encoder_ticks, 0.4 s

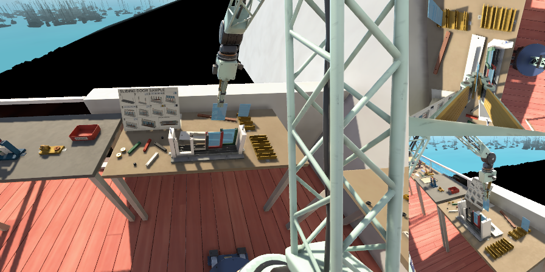R joints -3 33 95 4 51 91, 823 64 308, 1 5 -100, -100 0 -1, 3. Torso joints 149. Base. Camera 62 204 783, 72 -5 -69, -7 -100 0
2010,2421,3129,2092,2631,3083,3,149,0,0,2048

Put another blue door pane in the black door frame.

1951,2366,3205,2118,2615,3120,0,149,0,0,2048
